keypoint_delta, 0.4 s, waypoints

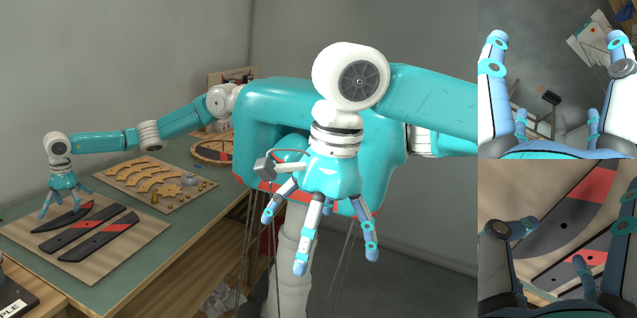R -525 592 889, 0 100 0, 88 0 -47, 61, tips 0 -37 123, 90 0 114, 0 37 123, -89 0 115. L 123 262 356, 0 100 0, -89 0 46, 126, tips 0 73 123, 73 0 123, 0 -73 123, -73 0 123. Base. Camera 1504, 3 40 92, 100 -7 0

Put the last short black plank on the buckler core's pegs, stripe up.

R504542499496501503504501497t500501500i504500496r496500497 B500500500
